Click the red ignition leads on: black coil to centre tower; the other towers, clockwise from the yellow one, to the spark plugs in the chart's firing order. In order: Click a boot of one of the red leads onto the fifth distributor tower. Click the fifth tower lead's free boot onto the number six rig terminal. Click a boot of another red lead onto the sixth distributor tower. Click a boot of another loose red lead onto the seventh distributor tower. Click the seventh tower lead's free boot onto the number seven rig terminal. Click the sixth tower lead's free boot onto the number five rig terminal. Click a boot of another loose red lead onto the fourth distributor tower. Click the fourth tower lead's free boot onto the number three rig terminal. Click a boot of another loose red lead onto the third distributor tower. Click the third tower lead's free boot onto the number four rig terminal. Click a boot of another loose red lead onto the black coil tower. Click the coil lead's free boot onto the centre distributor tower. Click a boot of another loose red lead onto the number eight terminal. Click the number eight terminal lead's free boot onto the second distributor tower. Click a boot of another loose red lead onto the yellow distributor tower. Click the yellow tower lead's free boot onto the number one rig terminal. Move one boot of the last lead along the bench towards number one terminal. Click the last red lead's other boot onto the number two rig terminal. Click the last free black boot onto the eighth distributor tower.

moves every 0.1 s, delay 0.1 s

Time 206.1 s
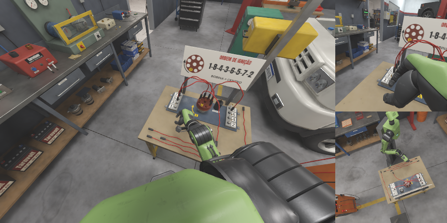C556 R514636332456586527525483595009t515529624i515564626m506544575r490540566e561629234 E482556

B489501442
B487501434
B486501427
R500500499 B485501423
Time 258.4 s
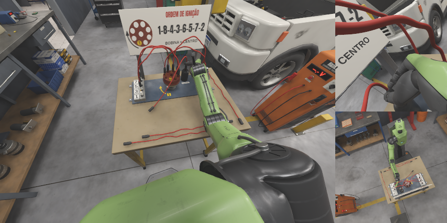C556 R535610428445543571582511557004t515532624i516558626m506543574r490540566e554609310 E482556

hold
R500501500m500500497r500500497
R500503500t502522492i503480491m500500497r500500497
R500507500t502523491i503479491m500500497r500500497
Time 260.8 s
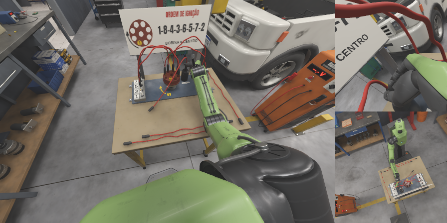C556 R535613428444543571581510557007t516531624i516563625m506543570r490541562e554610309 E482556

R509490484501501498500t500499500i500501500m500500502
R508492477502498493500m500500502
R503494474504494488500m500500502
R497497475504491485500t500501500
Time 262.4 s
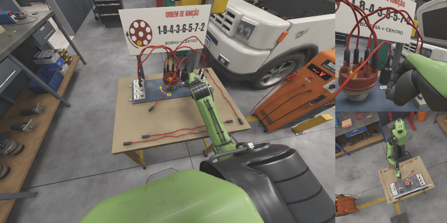C556 R527617383474586543534466588000t516540621i517553622m506543572r490540564e562624285 E482556

R466487477485482484500
R467485476487481486500
R470484476489481489500
R475486478490483491500
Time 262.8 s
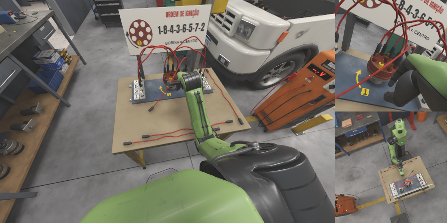C556 R514613373488597519506481598007t515531624i516563625m506543574r490540566e542623293 E482556

R480488482492485493500
R488493489496491496500
hold
hold
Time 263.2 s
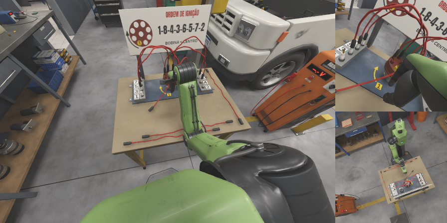C556 R506608365495600507484492598009t515530625i516564625m506543574r490540566e531620298 E482556

R500500500500500500500
hold
hold
B500500503
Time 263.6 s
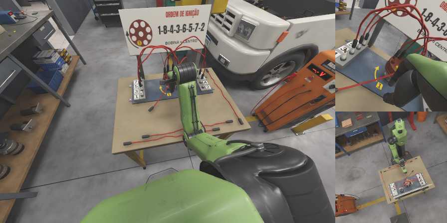C556 R506608365495600507483492598009t515530625i516564625m506543574r490540566e531620298 E482556

B500500508
B500500515
B500500522
R499500500 B500500528
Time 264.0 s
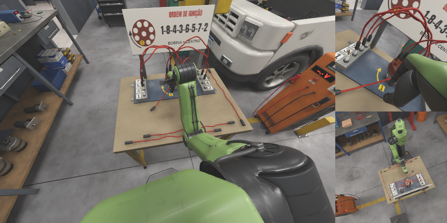C556 R506608365495600507483492598009t515530625i516564625m506543574r490540566e530620298 E482556

B500500533
R499500500 B500500538
B500500544
B500500550
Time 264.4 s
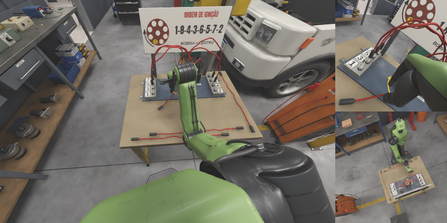C556 R506608365495600507483492598009t515530625i516564625m506543574r490540566e530620298 E482556

B500500555
R499500500 B500500559
B501500563
B501500568
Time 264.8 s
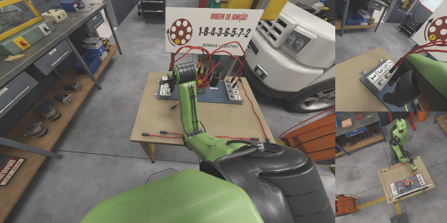C556 R505608365495600507483492598009t515530625i516564625m506543574r490540566e530620298 E482556

B500500572
B500500576
R499499499500500500500 B500500578
B501500581
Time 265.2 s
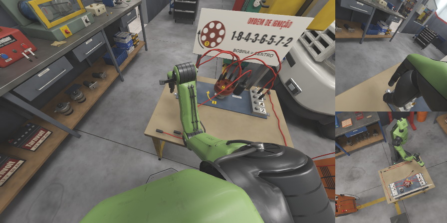C556 R505608365495600507483492598009t515530625i516564625m506543574r490540566e530620298 E482556

B501500584
B501500586
B500500587
B500500588
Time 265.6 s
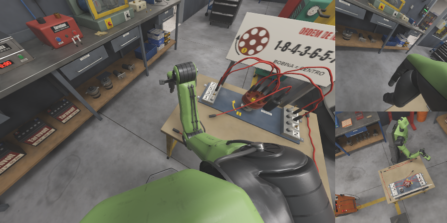C556 R505608365495600507483492598009t515530625i516564625m506543574r490540566e532620297 E482556

B500500589
B500500589
B501500589
B501500589
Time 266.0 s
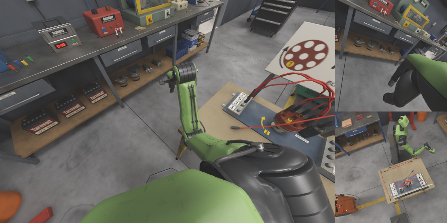C556 R505608365495600507483492598009t515530625i516564625m506543574r490540566e533620297 E482556

B501500588
B500500586
B500500584
B500500582
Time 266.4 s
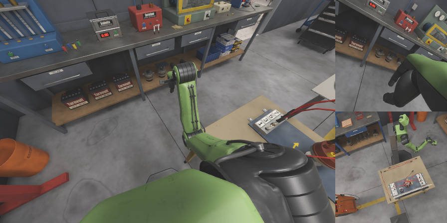C556 R505608365495600507483492598009t515530625i516564625m506543574r490540566e532620297 E482556

B500500579
B500500575
R500500500 B501500571
B501499568
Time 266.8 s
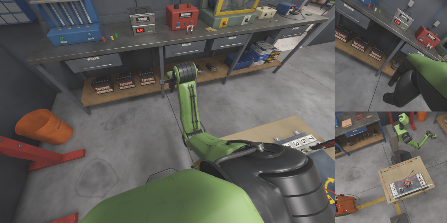C556 R505608365495600507483492598009t515530625i516564625m506543574r490540566e532620297 E482556

B500499564
B500499559
B500499554
B500499549
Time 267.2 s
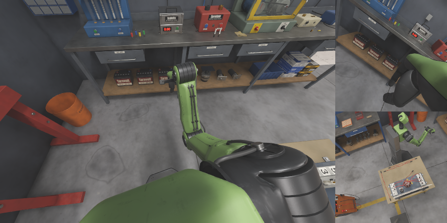C556 R505608365495600507483492598009t515530625i516564625m506543574r490540566e532620298 E482556

B500499544
B501499538
B501499533
R501500500 B500499527
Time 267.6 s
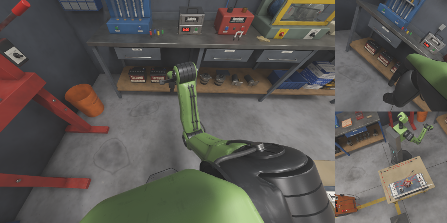C556 R505608365495600507483492598009t515530625i516564625m506543574r490540566e531620298 E482556

B500499521
B500499514
B501499508
B500499502
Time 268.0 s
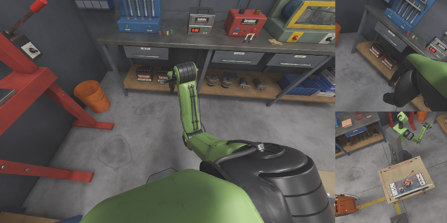C556 R506608365495600507483492598009t515530625i516564625m506543574r490540566e531620298 E482556

B497499495
B492499485
R501499499500500500500 B487500474
R502499498 B482500463
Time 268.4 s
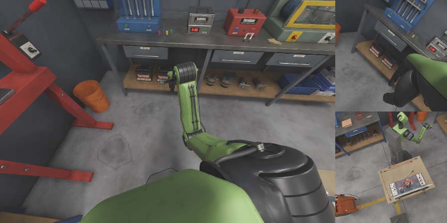C556 R506608365495600507483492598009t515530625i516564625m506543574r490540566e531620297 E482556

B478500454
B473501445
R500500499500500500500 B469502435
R501499499 B466502428
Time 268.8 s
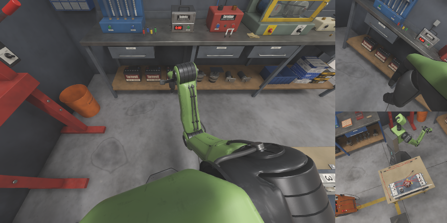C556 R506608364496600507484492598009t515530625i516564625m506543574r490540566e531620298 E482556

B463503423
B460504418
B457504414
B454505413
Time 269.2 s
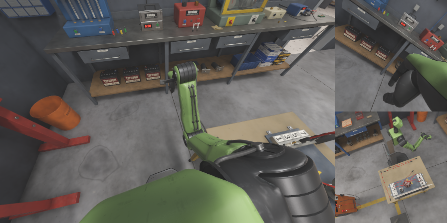C556 R506608365496600507484493598009t515530625i516564625m506543574r490540566e528620301 E482556

B453505411
B452505410
B452505411
R500500500 B452506412
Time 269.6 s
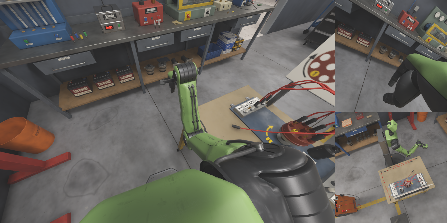C556 R506608365496600507484493598009t515530625i516564625m506543574r490540566e527620301 E482556

B453506413
B454505418
B455505423
B458505427
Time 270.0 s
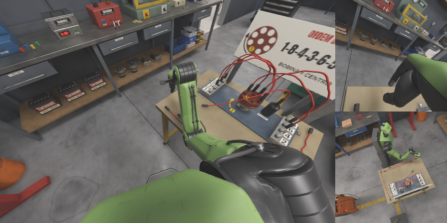C556 R506608365496600507484492598009t515530625i516564625m506543574r490540566e528620301 E482556

B460504431
R500500500 B464504438
B467503443
B471503450
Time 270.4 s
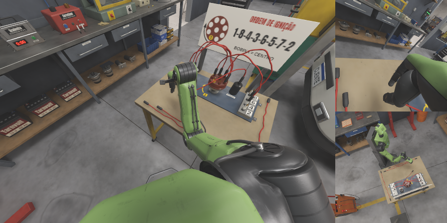C556 R506608365496600507484492598009t515530625i516564625m506543574r490540566e528620301 E482556

R499500501 B474503458
B479502465
B483502474
B488502482
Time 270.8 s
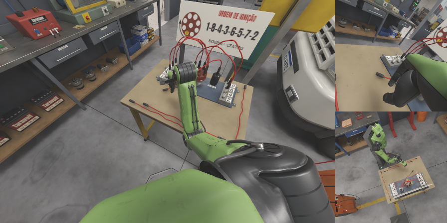C555 R506608365495600507484492598009t515530625i516564625m506543574r490540566e529620300 E482556

R499501501 B493502489
hold
R499501501
hold
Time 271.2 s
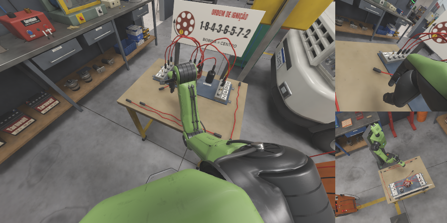C556 R506608365495600507484492598009t515530625i516564625m506543574r490540566e531620298 E482556

hold
hold
hold
hold
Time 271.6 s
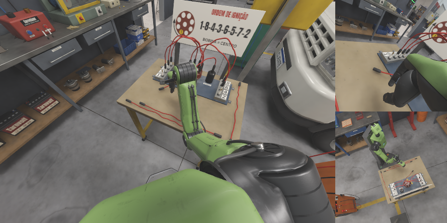C556 R506608365495600507484492598009t515530625i516564625m506543574r490540566e530620298 E482556

hold
hold
R495507518499500500500 B500500500
R489515536
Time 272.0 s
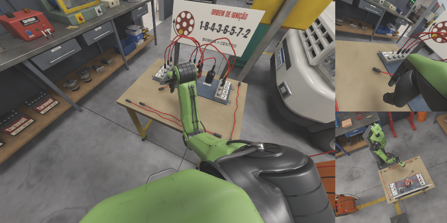C556 R506608365495600507484492598009t515530625i516564625m506543574r490540566e531620298 E482556

R485522548498501501500
R485525550498501501500
R486528548498501501500
R486529544498500501500
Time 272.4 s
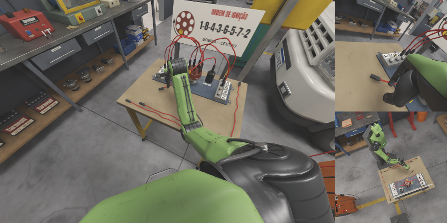C556 R500617384495600503484496599009t515530625i516564625m506543574r490540566e528615304 E482556

R488529537498500501500
R490527531
R492524524499501501500
R494519518
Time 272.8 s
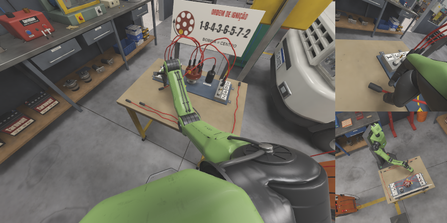C556 R495629399494600500485499599009t515530625i516564625m506543574r490540566e525609310 E482556

R497511510500500500500
hold
hold
hold
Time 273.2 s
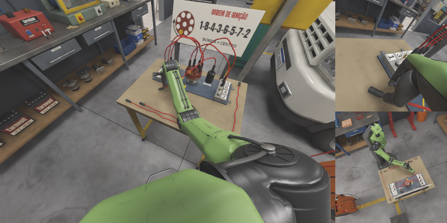C556 R494633403494600499485500599009t515530625i516564625m506543574r490540566e524607313 E482556

R496508499499504503500t500498500i500502500
R493517498499507506500
R493520498499505505500
R497517499500503503500
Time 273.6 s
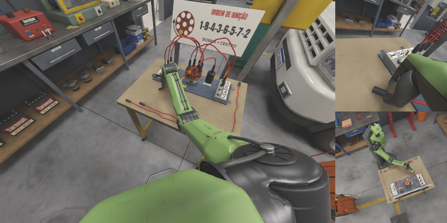C556 R492637402489599499491500600011t515528625i516565625m506543574r490540566e524608312 E482556

R499512499i499501500
R500510499
R500505500
R500502500
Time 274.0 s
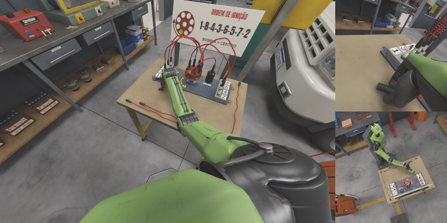C556 R492642402487599499492500600012t515528625i515566625m506543574r490540566e524609310 E482556

hold
Rt500505500i501495500
Rt500506500
Rt500506500i501495500
Rt500505500i500495500
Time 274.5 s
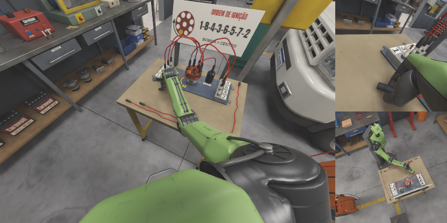C556 R492642402487599499492500600007t515531625i516563626m506543574r490540566e524610310 E482556

Rt500501500i500499500
Rt501509497i501491497m500500499r500500499
Rt502518493i503483493m500500497r500500497
Rt503523491i504478491
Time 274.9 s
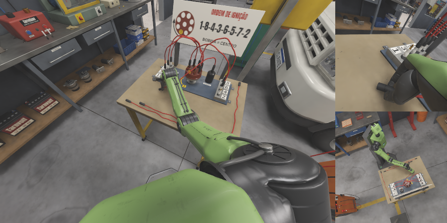C556 R492642402487599499492500600003t515533625i516560626m506543574r490540566e524610310 E482556

Rt502522491i503480491m500500497r500500497
Rt502522491i502479491m500500497r500500497
Rm500500497
Rt504522491m500500497r500500497
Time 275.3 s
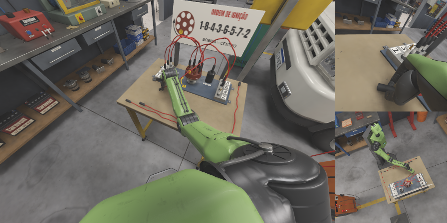C556 R492642402487599499492500600001t514535624i516559625m507544570r490540562e524609310 E482556

hold
R500498500m500500497r500501497
R500487500502499500500
R503476501504499499500t504522492m500500497r500501498
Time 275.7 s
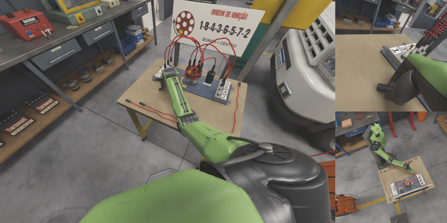C556 R492642402487599499492500600001t514535624i516559625m507544567r490541558e524609310 E482556

R511470504506497496500
R518469508509494493500
R525471511512492489500m500501499r500501499
R528474512513491487500
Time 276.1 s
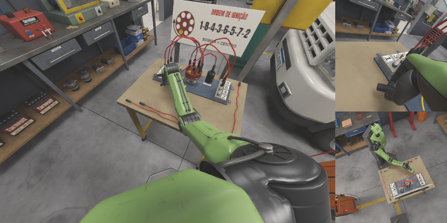C556 R496631404492599507487492599001t514535624i516559625m507544564r490542556e526609311 E482556

R531475513513490485500
R531475513513490483500
R533474512514490482500
R534473511514490480500
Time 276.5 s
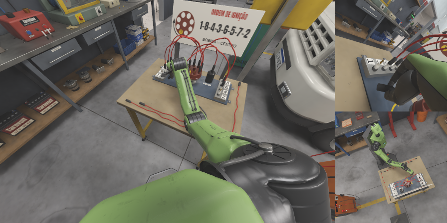C556 R509620410510596526470478593002t515535624i516559625m507545563r490543556e533609312 E482556

R534471510514490479500
R534470509513491478500
R535471508513491476500
R534472507512491475500
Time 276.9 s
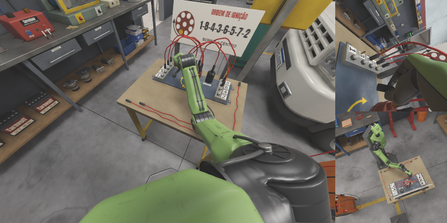C556 R524608415532582547450473582002t515535624i516559625m507545563r490543556e541609312 E482556

R533476506511492474500
R531480506509493474500t505522491r500501500
R528492508505495478500
R524502509501497483500
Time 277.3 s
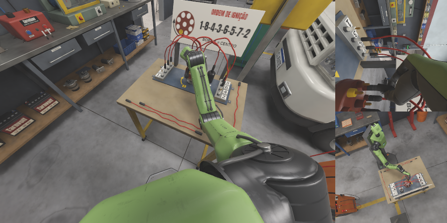C556 R539596418552558563432483571002t515535624i516559625m507545563r490543556e549608312 E482556

R517511508499499490500
R510513506498501496500
R504510503498501500500
hold
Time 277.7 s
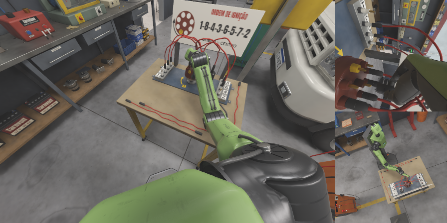C556 R546599422559549564428495570002t516535624i516559625m507545563r490543556e553607312 E482556

hold
hold
hold
R499502499
R499504499
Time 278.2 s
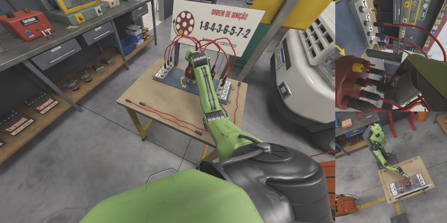C556 R547600422559549564429495570002t516535624i516559625m507545563r490543556e553607312 E482556

R499504499
R500504499
R500504499
R500504500
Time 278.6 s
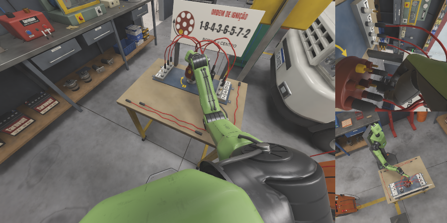C556 R547602421559550564429495570002t516535624i516559625m507545563r490543556e553608312 E482556

R500503500500500500500
R499503500
R499502500
hold
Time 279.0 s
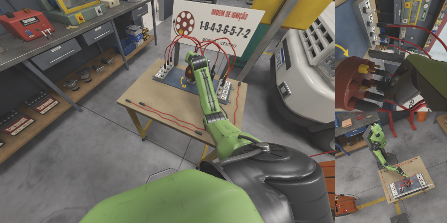C556 R547603421559550564429495570002t516535624i516559625m507545563r490543556e553608311 E482556

hold
R500503501498501501500t504525489i504476489
R501506502497502502500t504528488i504474488
R501509501497502502500i505473488
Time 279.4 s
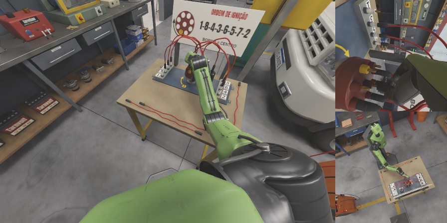C556 R547604422559551563429495570001t515535624i516559625m507545563r490543556e553608311 E482556

R502511501497502502500i505473487
R502512500497501501500t506528488
R503512500
R502509500
